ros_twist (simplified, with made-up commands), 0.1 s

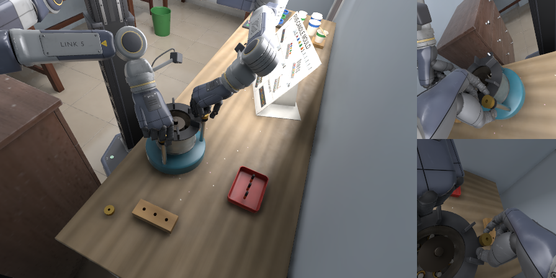R 479 -70 168, 0 -1 -100, 100 -3 0, 18, tips 16 24 124, 17 69 126, 7 45 63, -10 43 56, -22 42 51. L 459 77 170, 0 1 -100, 53 85 0, 19, tips 15 -23 125, 16 -70 126, 7 -44 65, -10 -42 58, -22 -41 52. Base. Camera 847 -221 649, -48 41 -77, 55 83 10

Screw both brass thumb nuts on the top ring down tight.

right_twist: {linear: {x: -0.005, y: 0.004, z: -0.004}, angular: {x: 0.01, y: 0.08, z: 1.78}}
right_gripper: {position: 0.019}
right_thumb: {thumb_x: -0.002, thumb_y: -0.011, thumb_z: -0.001}
right_index: {index_x: -0.011, index_y: 0.016, index_z: 0.000}
right_middle: {middle_x: 0.000, middle_y: -0.011, middle_z: 0.040}
right_ring: {ring_x: -0.003, ring_y: -0.014, ring_z: 0.039}
right_little: {little_x: 0.005, little_y: -0.016, little_z: 0.020}
left_twist: {linear: {x: 0.000, y: 0.000, z: 0.000}, angular: {x: 0.02, y: 0.02, z: 1.86}}
left_gripper: {position: 0.020}
left_thumb: {thumb_x: 0.000, thumb_y: 0.000, thumb_z: 0.000}
left_index: {index_x: 0.000, index_y: 0.000, index_z: 0.000}
left_middle: {middle_x: 0.000, middle_y: 0.000, middle_z: 0.022}
left_ring: {ring_x: 0.001, ring_y: 0.010, ring_z: 0.041}
left_little: {little_x: 0.008, little_y: 0.009, little_z: 0.026}
cmd_vel: {linear: {x: 0.000, y: 0.000}, angular: {z: 0.00}}
